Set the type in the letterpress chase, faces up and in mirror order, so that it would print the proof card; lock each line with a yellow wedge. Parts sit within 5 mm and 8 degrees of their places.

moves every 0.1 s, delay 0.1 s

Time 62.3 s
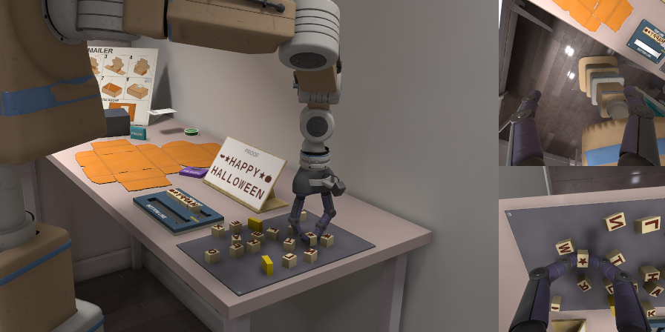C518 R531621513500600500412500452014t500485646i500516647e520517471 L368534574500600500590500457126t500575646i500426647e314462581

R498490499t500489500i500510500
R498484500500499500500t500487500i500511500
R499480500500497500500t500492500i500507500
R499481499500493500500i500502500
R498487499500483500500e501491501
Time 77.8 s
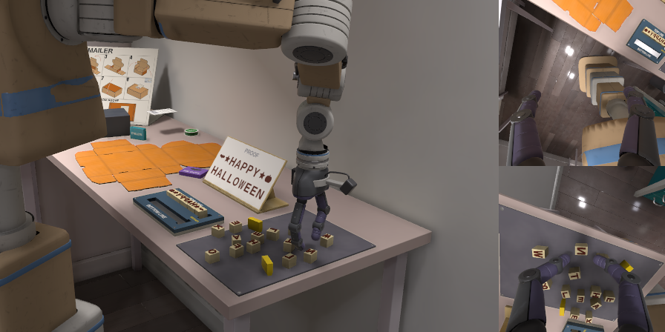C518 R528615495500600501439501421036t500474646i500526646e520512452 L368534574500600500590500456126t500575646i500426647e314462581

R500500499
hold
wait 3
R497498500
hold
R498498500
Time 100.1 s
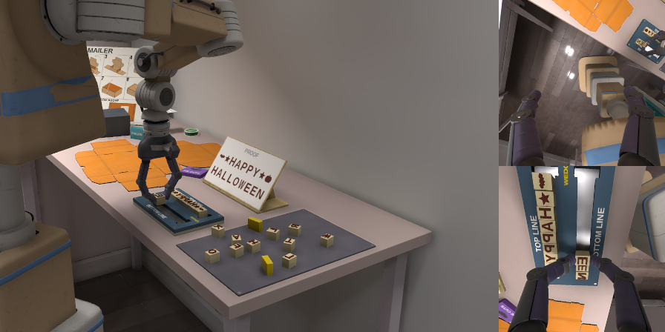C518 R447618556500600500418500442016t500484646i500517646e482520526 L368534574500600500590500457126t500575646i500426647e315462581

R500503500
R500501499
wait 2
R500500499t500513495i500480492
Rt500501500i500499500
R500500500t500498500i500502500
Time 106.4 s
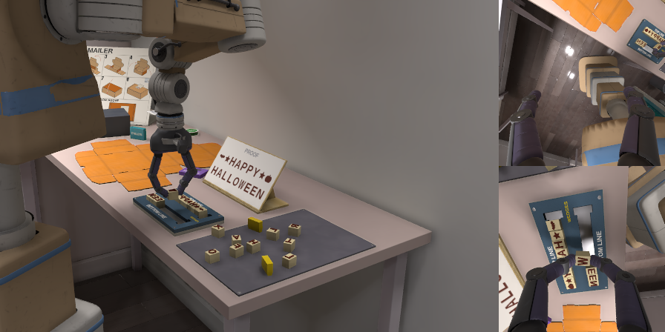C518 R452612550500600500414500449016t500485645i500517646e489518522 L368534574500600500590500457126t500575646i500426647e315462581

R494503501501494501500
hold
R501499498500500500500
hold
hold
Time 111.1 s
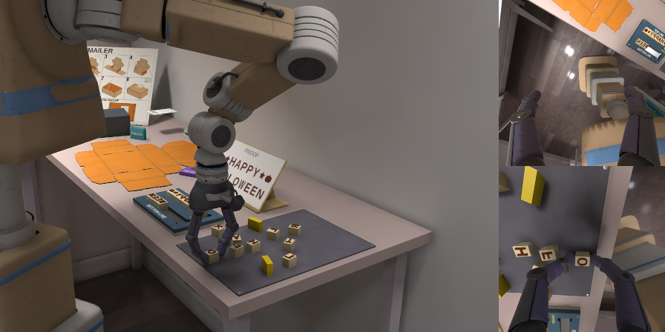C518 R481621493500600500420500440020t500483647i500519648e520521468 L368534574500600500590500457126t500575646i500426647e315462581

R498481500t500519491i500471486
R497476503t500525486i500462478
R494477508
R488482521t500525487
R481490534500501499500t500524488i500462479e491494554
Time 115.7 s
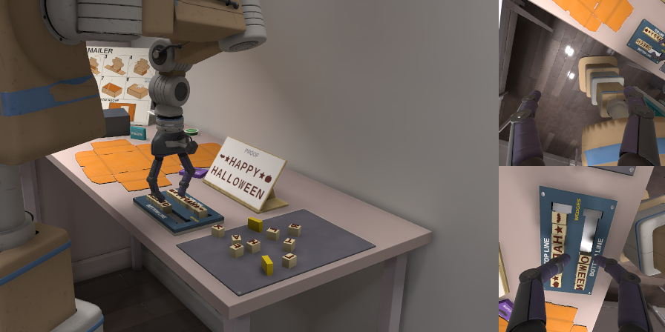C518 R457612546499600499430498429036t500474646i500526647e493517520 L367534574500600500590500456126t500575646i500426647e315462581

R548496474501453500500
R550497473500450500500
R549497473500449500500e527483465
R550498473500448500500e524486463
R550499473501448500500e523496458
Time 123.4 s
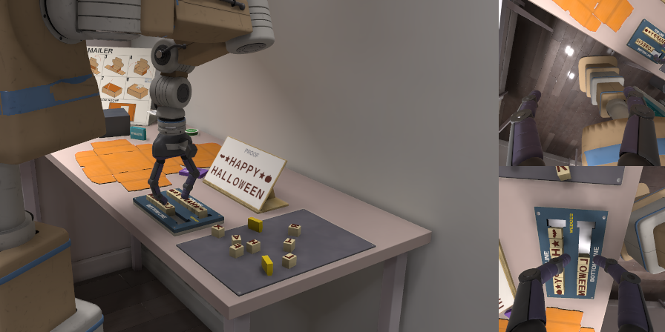C518 R459612540500600500419500441035t500474646i500526646e497517516 L368534574500600500590500457126t500575646i500426647e315462581

R551495454499495500500
R555496452499495500500
R554497452499495500500
R554498452500495500500
R554500452500495499500
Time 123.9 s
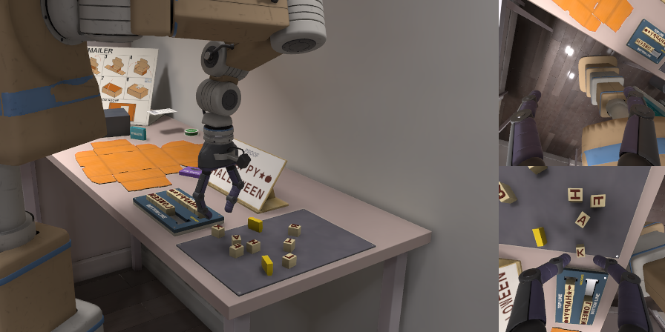C518 R489610515499600500425500433035t500474646i500526646e519512480 L368534574500600500590500457126t500575646i500426647e314462581

R554502452500496499500
R554503452499496499500
R548506456499495500500
R540508463500496500500
R528509475500497499500
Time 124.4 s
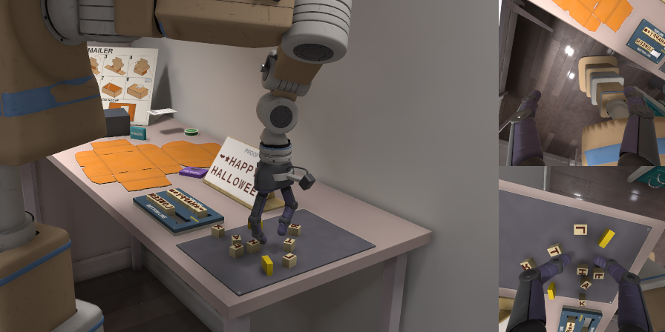C518 R512613494499600500430499429035t500474646i500526646e521511453 L368534574500600500590500456126t500575646i500426647e315462581

R514507487
R504503495
hold
hold
hold
hold
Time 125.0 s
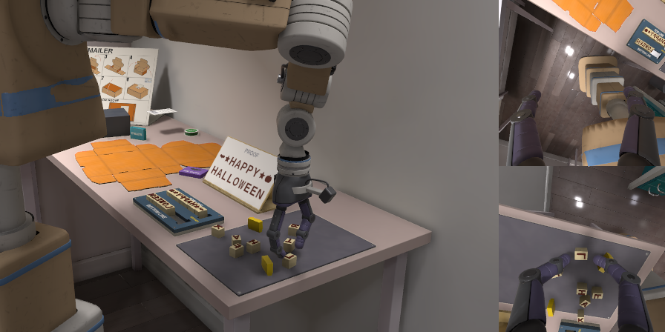C518 R518616489500600500431500427035t500474646i500526646e519512446 L368534574500600500590500457126t500575646i500426647e315462581

hold
R498498501
hold
R498498501
hold
hold
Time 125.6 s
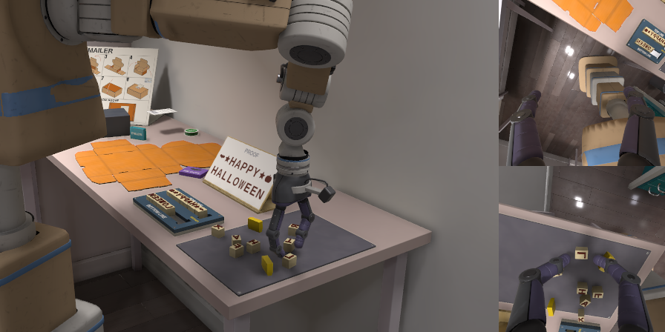C518 R518616490500600500431500427035t500474646i500526646e519512447 L368534574500600500590500457126t500575646i500426647e315462581

R498509500t500504500i500495500
R498517500
R499514499t500504500
Rt500504500i500495500
Rt500504500i500495500
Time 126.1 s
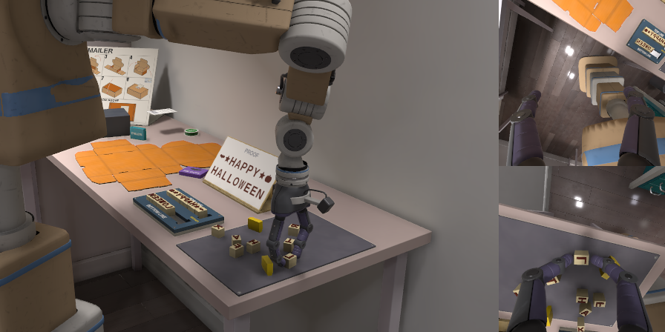C518 R518621490500600500431500427026t500478646i500521646e520514450 L368534574500600500590500457126t500575646i500426647e315462581

R498497499t500504500
R499489500t500504500i500495500
R498481501t500504499i500493498
R496476503t500513494i500479490
R491476505t500522489i500467482
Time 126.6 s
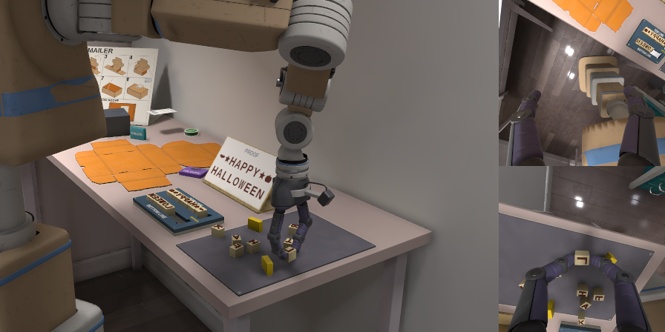C518 R517615490500600500431500427018t500482646i500517646e519512447 L368534574500600500590500457126t500575646i500426647e315462581

R479482515500501500500t500524488i500465480
R467489526500503500500t500524488e505498533
R456494536499504500500e506500551
R452494540500505500500e502500560
R447496542500505500500
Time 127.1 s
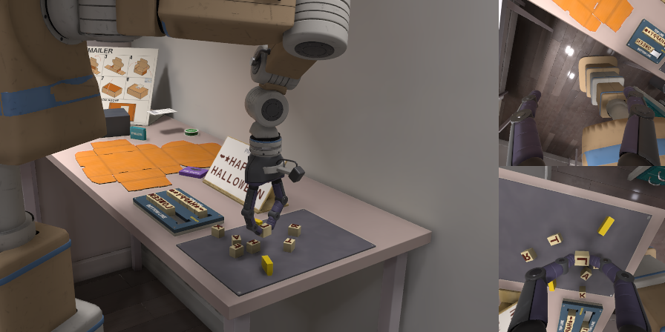C518 R503610502500600500428500430016t500483645i500516646e521511457 L368534574500600500590500457126t500575646i500426647e315462581

R447496542500505500500
R446499542500505501500
R446499542501506501500
R446501542500506500500
R447502541500505500500e464507561
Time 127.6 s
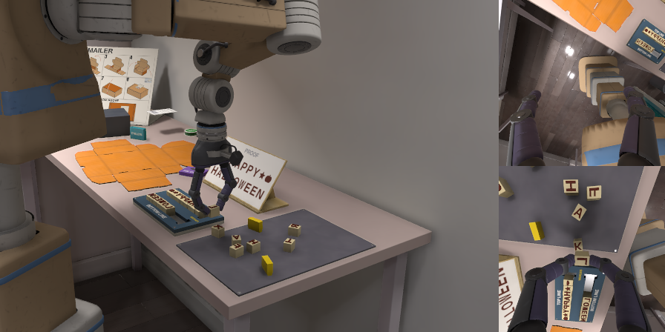C518 R477610523500600500422500437016t500483645i500516646e515514491 L368534574500600500590500457126t500575646i500426647e315462581

R453505537500504500500e464506550
R460507532501504500500
R473508520
R485506510
R495503503501500501500
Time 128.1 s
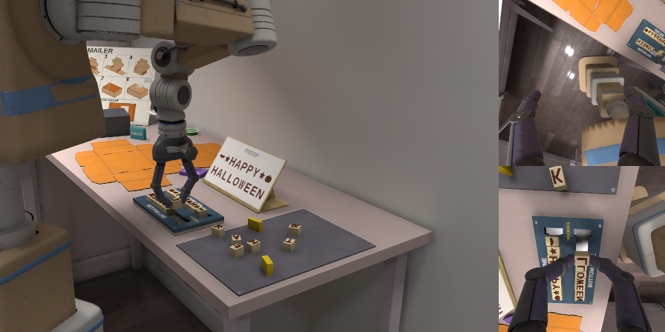C518 R457613539501600499418500442016t500483645i500516646e498518515 L368534574500600500590500456126t500575646i500426647e315462581

hold
hold
hold
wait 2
R501499498
hold
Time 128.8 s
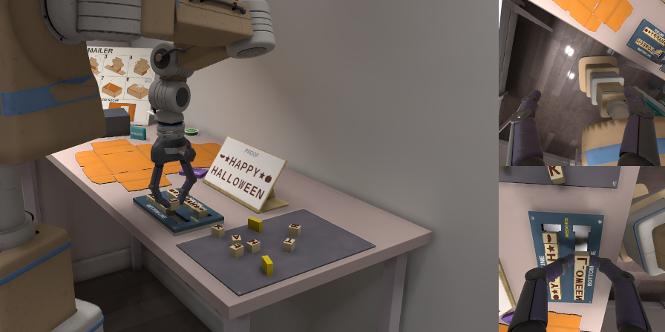C518 R457614540500600500419500442016t500483645i500516646e497519516 L368534574500600500590500457126t500575646i500426647e315462581

R501499498
hold
hold
hold
R498504502500501500500
R497510504
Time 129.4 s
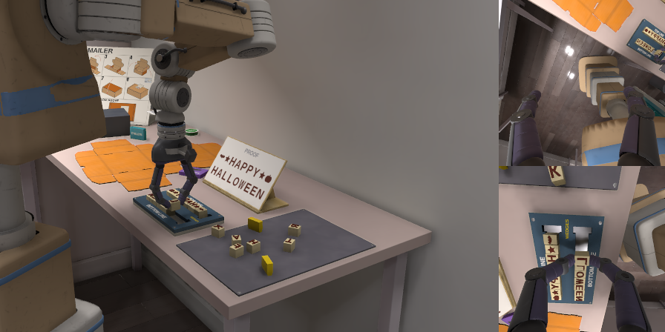C518 R457614539500600500418500442016t500483645i500516646e497519515 L368534574500600500590500457126t500575646i500426647e315462581

R497511504
R498508503
R498505501
R499503500
R499502499
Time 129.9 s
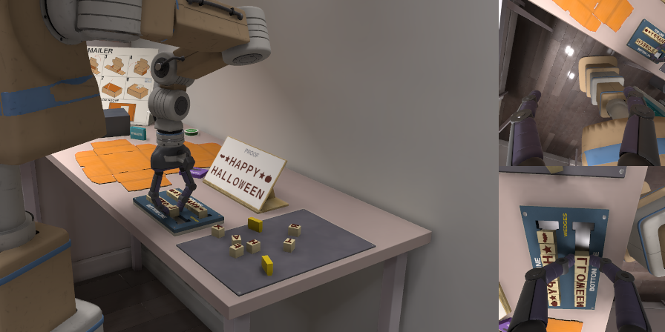C518 R456619541500600500418500443016t500483645i500516646e495522517 L368534574500600500590500457126t500575646i500426647e315462581

R500500499
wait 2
R499499499t500512495i500481492
R499499500t500499500i500499500
Rt500498500i500502500
R499498500t500497500i500504500
R500493499
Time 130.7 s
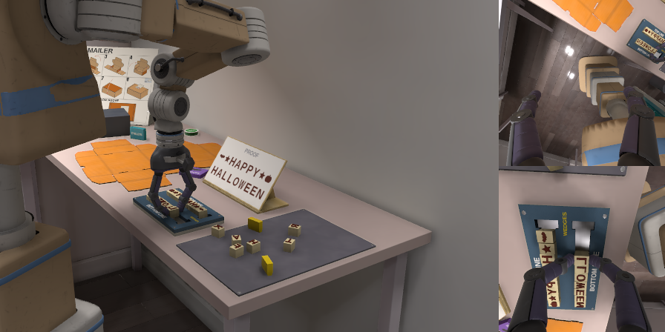C518 R456619542500600500418500443021t500481645i500518646e495523517 L368534574500600500590500457126t500575646i500426647e315462581

R500487498500501500500
R503483496t500499500i500502500
R506483493500503500500t500499500
R518487483500507500500t500498501i500502501
R529491473500511500500
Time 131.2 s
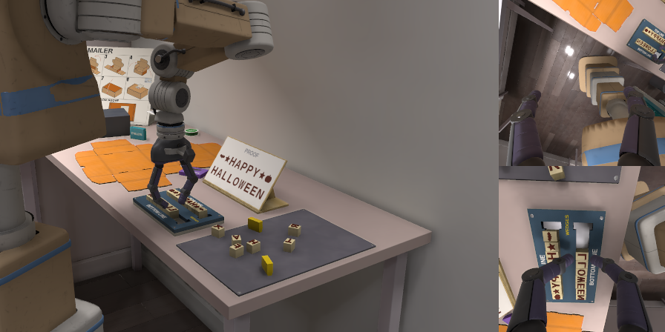C518 R457614541500600500417500444026t500479645i500521646e497519516 L368534574500600500590500457126t500575646i500426647e315462581

R539495464500514500500
R545497458500516500500e535492452
R548499455500517500500e533493444
R546500457499516500500
R541504461499515500500
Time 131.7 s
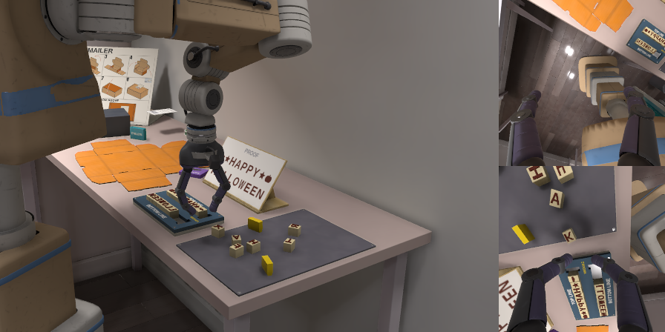C518 R479612521500600501405500469029t500477646i500522647e516516488 L368534574500600500590500457126t500575646i500426647e314462581

R536507466500513499500
R523508478500508499500
R513507487500505499500
hold
hold
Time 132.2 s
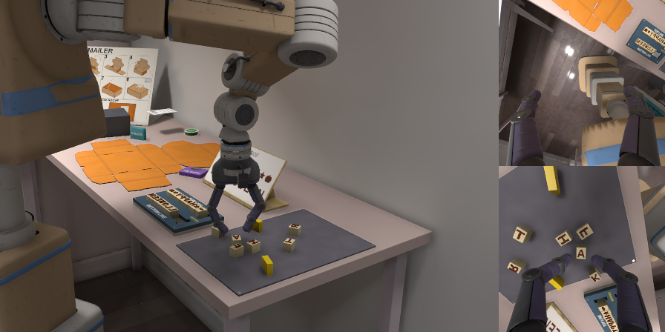C518 R492615509500600500401500485029t500477646i500522647e520516473 L368534574500600500590500457126t500575646i500426647e315462581

hold
hold
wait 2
R498499500
hold
R498499500
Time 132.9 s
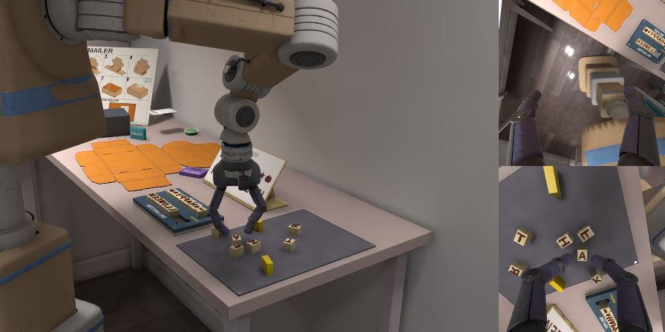C518 R493616509500600500401501485029t500477646i500522647e520517473 L368534574500600500590500456126t500575646i500426647e315462581

hold
hold
hold
R499508500t500505500i500495500
R499516500499499500500
R499513500t500505500i500494500
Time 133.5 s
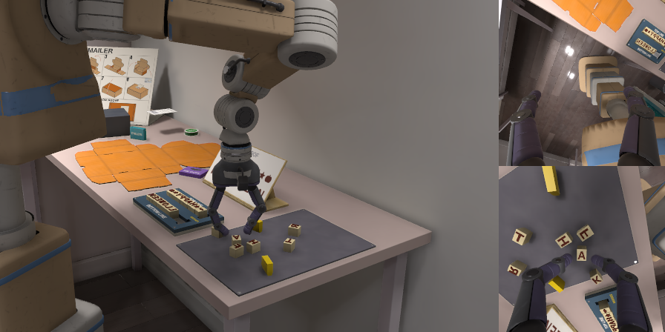C518 R492617509500600500401501485027t500478646i500522647e520517473 L368534574500600500590500457126t500575646i500426647e315462581

R499504500t500505500i500494500
R499499499501500500500t500505500i500494500
R499498499t500505500i500494500
R500497500t500505498i500492497
R501496502t500514493i500478489
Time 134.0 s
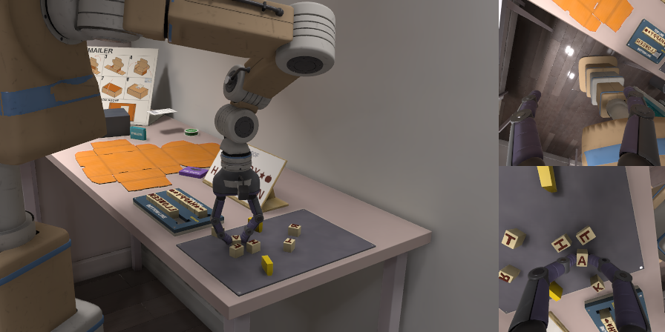C518 R492621509500600500401500485014t500485647i500515648e519519474 L368534574500600500590500457126t500575646i500426647e315462581

R502497505t500522488i500467480
R503498507t500525486i500465478
R502500505t500525487i500465479
R501501501
hold
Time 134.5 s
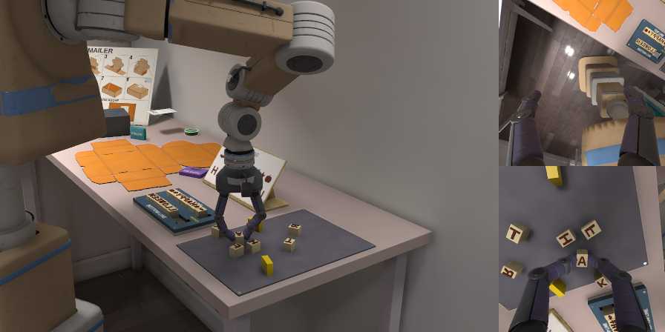C518 R494620512500600500401500485011t500486645i500513646e519519475 L368534574500600500590500457126t500575646i500426647e315462581

R499499499
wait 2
Rt500513494i500481491
Rt500499500i500499500
R499498499t500498500i500502500
R499496499t500496500i500504500
R499490500t500490500i500510500
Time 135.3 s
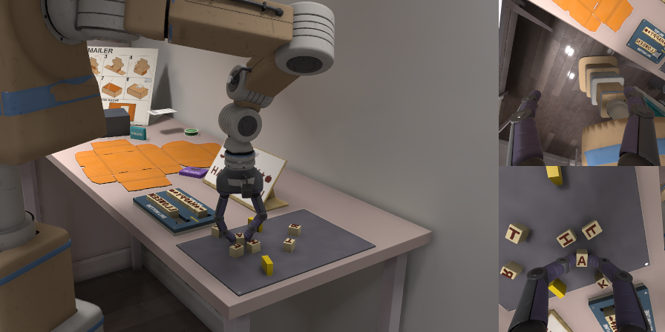C518 R494621511500600500401500484015t500484646i500516647e519519475 L368534574500600500590500457126t500575646i500426647e315462581

R499484500500501500500t500489500i500511500
R499481500500503500500t500493500i500508500
R499481499500507500500i500503500
R499487500500517500500e501492501
R499494499500528500500
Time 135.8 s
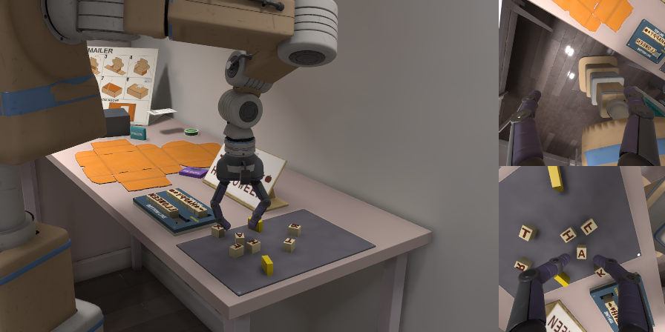C518 R494613511500600500400500492035t500474646i500526647e520516474 L368534574500600500590500457126t500575646i500426647e315462581

R499498500500537500500
R499499499500544500500
R499499499500547500500
R499499499500546500500
R499499500500547500500
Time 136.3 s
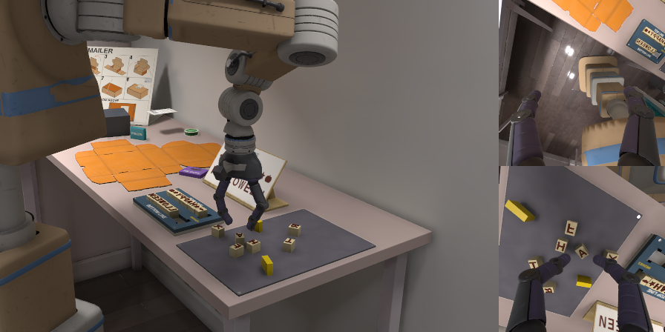C518 R494613511500600500419500558035t500474646i500525647e520516473 L368534574500600500590500457126t500575646i500426647e315462581

R499499500500546500500e500500501
R499501499500543500500
R499503499500536500500
R499505499500524499500
R499505499500513499500
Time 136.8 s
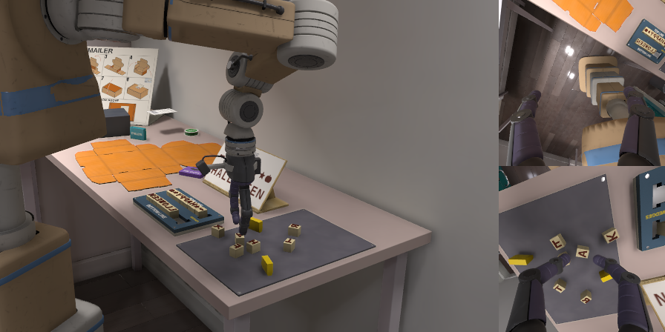C518 R494615511500600500480500598035t500474646i500525647e520518473 L368534574500600500590500457126t500575646i500426647e315462581

R499503500500505500500
hold
hold
hold
R499507500500501500500t500504500i500495500
R499514500
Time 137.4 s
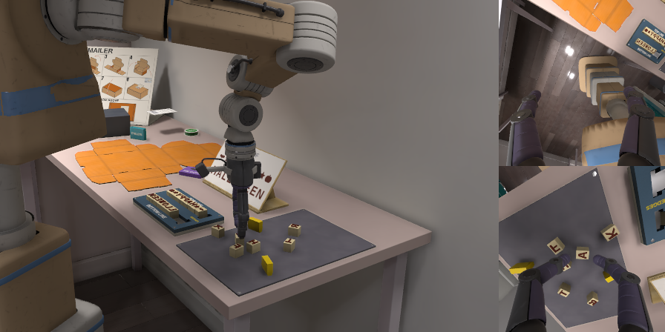C518 R494616511500600500485500599035t500474646i500525647e520518473 L368534574500600500590500457126t500575646i500426647e315462581

R499512500t500504500i500495500
Rt500504501i500495500
R499499499t500504500i500495500
R499497499t500504500i500495500
R499489499t500505500i500495500
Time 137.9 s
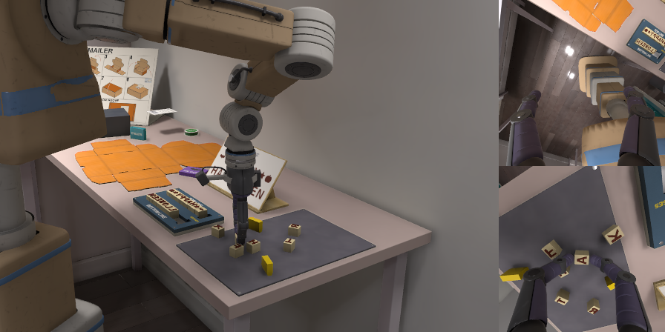C518 R494620512500600500486500599022t500480646i500519647e519521474 L368534574500600500590500457126t500575646i500426647e315462581

R498481500t500506498i500492497
R497477501500498500500t500515494i500478490
R494477503500493500500t500523488i500466480
R488483507500481500500t500524488i500464479e499490514
R481491512500469500500t500525487i500464479
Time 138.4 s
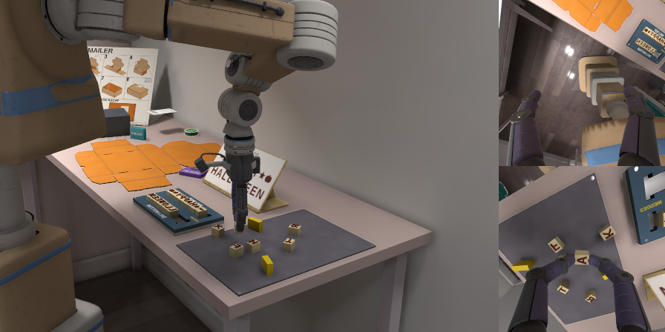C518 R493612512500600500482500598017t500483646i500516646e520517473 L368534574500600500590500457126t500575646i500426647e315462581

R475495517500459500500t500524488
R471496520500453500500
R470497521500450500500
R469498520500450500500
R469498520500449500500e482500538
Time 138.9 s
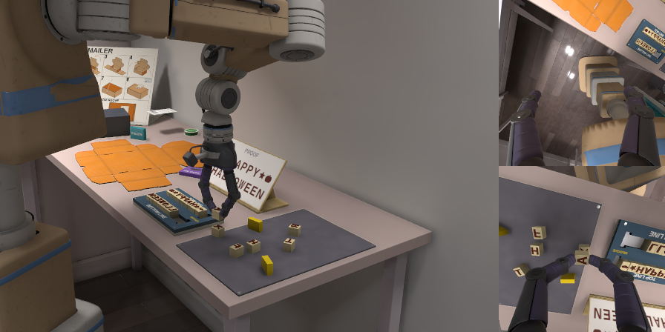C518 R480610522500600500417500556016t500483645i500516646e514517492 L368534574500600500590500457126t500575646i500426647e315462581

R470499520500450500500e480499537
R470500520500451500500e479498535
R470501520501451500500
R473503518501455500500
R478505514500462500500
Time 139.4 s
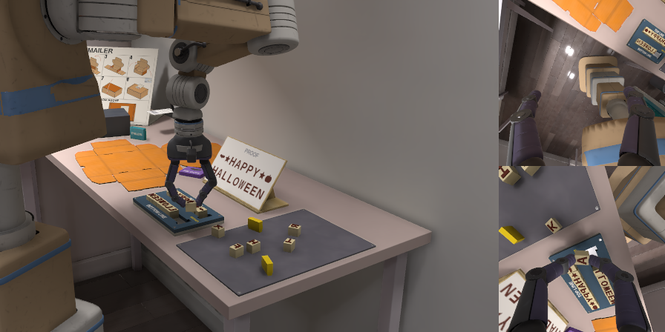C518 R466610531500600500402500479016t500483645i500516646e506516507 L368534574500600500590500456126t500575646i500426647e315462581

R485506509500475500500
R492505504500486500500
R497503501
hold
hold
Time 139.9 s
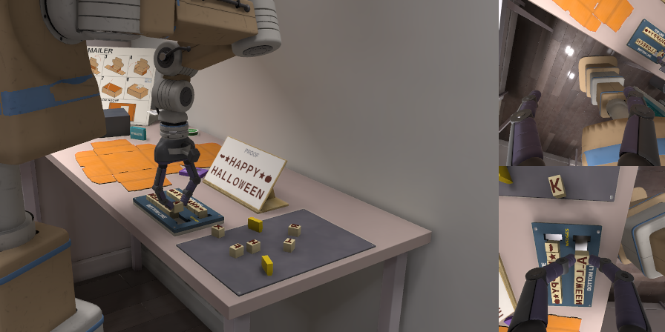C518 R459613536500600500418500442016t500483645i500516646e499518513 L368534574500600500590500456126t500575646i500426647e315462581

hold
hold
hold
R501499498
hold
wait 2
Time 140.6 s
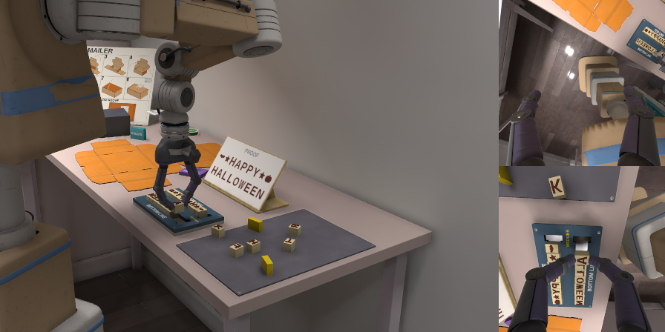C518 R460613536500600500418500442016t500483645i500516646e500518513 L368534574500600500590500457126t500575646i500426647e315462581

R498505502
R496510504
R496512504
R497510503501499500500
R499507501
R500504499
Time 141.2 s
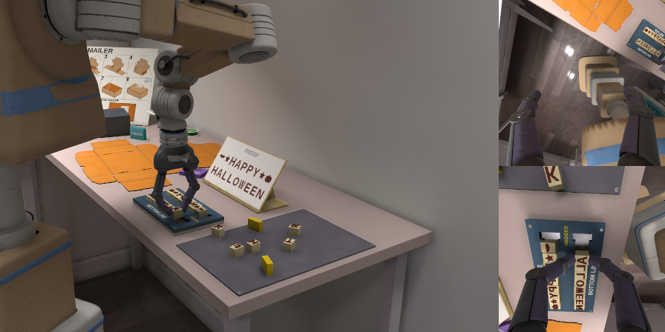C518 R458618538500600500419500442016t500483645i500516646e498522514 L368534574500600500590500457126t500575646i500426647e315462581

R500501499
hold
hold
R499499500t500513495i500480492
Rt500499500i500499500
R499499500t500498500i500502500
